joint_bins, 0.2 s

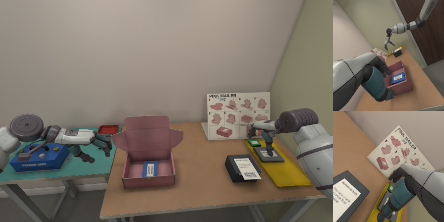R joints 57 38 -21 92 39 -76 -6, 822 -365 142, 5 -18 -98, 94 35 -2, 114, tips 21 -9 153, 29 125 155, 6 125 155. L joints 19 68 1 112 114 -58 -56, 567 359 200, 15 -32 -94, -39 85 -35, 50, tips 21 -23 153, 30 -93 154, 6 -93 155. Torso joints 497. Base. Head 9 32. Camera 193 14 686, 83 14 -53, 16 -99 0

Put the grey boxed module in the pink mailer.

130 129 131 113 122 136 129 243 128 128 128 128 128 128 128 128 128 128 128 128 128 128 128 128 107 128 128 128 128 128 128 128 128 128 128 128 128 128 128 128
